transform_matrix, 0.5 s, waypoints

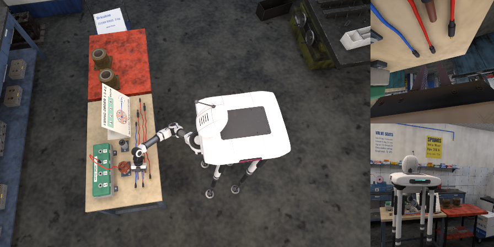R 708 107 87, 6 70 -71, -100 8 0, 27. Base. Camera 352 579 2018, -2 -42 -91, -99 12 -3
matrix: -0.050 -0.997 0.057 0.708 -0.707 0.076 0.703 0.107 -0.705 -0.005 -0.709 0.087; gripper: 0.027
base: 0.000 0.000 0.000

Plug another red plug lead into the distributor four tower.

matrix: -0.059 -0.996 0.069 0.708 -0.692 0.091 0.716 0.116 -0.719 -0.006 -0.695 0.053
